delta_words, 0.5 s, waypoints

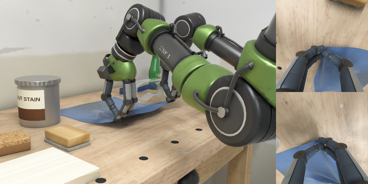R 110 204 957, 0 100 0, 56 0 -83, 0, tips 0 -2 143, 12 0 146, -12 0 145. L -45 204 746, 0 100 0, -85 0 53, 0, tips 0 8 144, 12 -1 145, -12 -2 145. Camera 247, 0 19 98, 100 -2 0

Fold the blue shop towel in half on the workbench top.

R right 7 up 3 near 5 tipaway 0t500524484i500476485m500480488 L right 6 up 3 near 5 tipaway 0t500473483i500520487m500521487
